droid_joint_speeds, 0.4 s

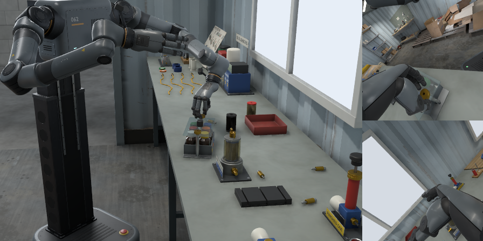R joints 34 45 -15 92 -79 47 -139, 614 -65 473, -8 97 -22, 100 7 -7, 96, tips 17 -13 122, 29 106 123, 6 107 125, -18 107 121. L joints 30 64 -41 98 101 -64 -62, 519 248 120, -1 1 -100, -8 100 1, 35, tips 17 -21 124, 26 -72 125, 6 -72 124, -13 -40 64. Torso joints 759. Base. Camera 1547 -1156 692, -59 73 -33, 78 63 0

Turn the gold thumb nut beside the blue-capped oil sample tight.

[0.00, 0.00, 0.00, 0.00, 0.00, 0.00, 0.00, 0.00, 0.000, 0.000, 0.000, 0.000, 0.000, 0.000, 0.000, 0.000, 0.000, 0.000, 0.000, 0.000, -0.58, 0.18, 0.07, 0.66, -1.60, 0.84, 2.54, 0.65, 0.000, 0.000, 0.000, 0.000, 0.000, 0.000, 0.000, 0.000, 0.000, 0.000, -0.001, 0.003, 0.003, 0.000, 0.000, 0.000]
